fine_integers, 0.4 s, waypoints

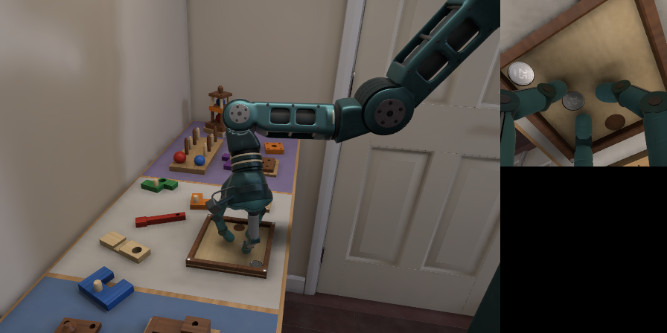R 275 393 25, 5 5 -100, 98 -22 3, 34, tips 0 -28 152, 20 11 152, -22 13 152. Base. Camera -198 695 477, 74 -49 -45, -54 -84 4
27481,39275,2459,-24402,-19625,-1020,3404,0,-2805,15249,1966,1135,15174,-2183,1260,15240,0,0,0

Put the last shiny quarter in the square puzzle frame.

27616,39116,4151,-24370,-19597,-1203,3436,0,-2513,15252,2171,1296,15233,-2202,1248,15240,-1,0,-6
